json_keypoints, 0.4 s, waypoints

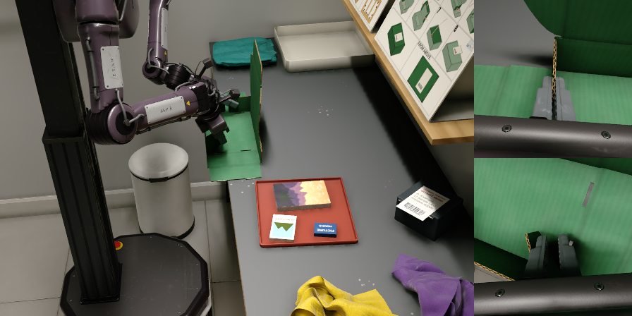R 331 -31 845, 24 31 -92, 38 -90 -21, 13. L 386 173 840, 84 3 -54, 3 -100 -2, 2. Base. Camera 277 -1600 1870, 5 82 -57, 100 -9 -4
{"right": {"points": [302.0, -68.5, 954.8, 324.9, -16.1, 848.1, 337.3, -45.5, 841.3]}, "left": {"points": [285.4, 168.6, 905.0, 386.6, 161.4, 840.0, 386.0, 183.8, 840.5]}, "base": [0.0, 0.0, 0.000]}

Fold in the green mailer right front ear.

{"right": {"points": [290.8, -128.7, 957.5, 339.6, -75.6, 860.2, 349.4, -106.1, 854.0]}, "left": {"points": [283.2, 167.5, 896.8, 385.0, 161.9, 832.7, 384.6, 181.9, 833.4]}, "base": [0.0, 0.1, 0.000]}
